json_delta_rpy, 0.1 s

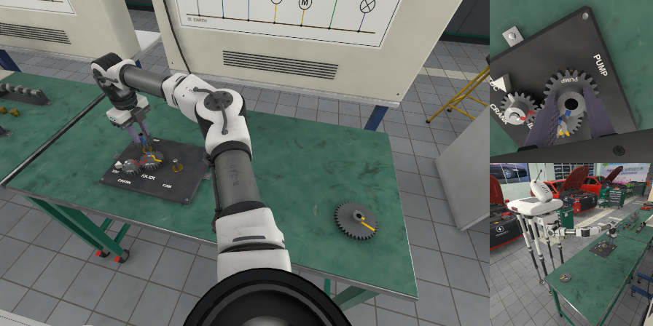R 709 472 83, 0 0 -100, 96 -27 0, 30. Base. Head 13 50. Camera 245 18 602, 63 15 -77, 23 -97 0

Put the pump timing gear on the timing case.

{"arm": {"position": {"x": -0.1, "y": 0.4, "z": -2.5}, "grip": 0.00}}
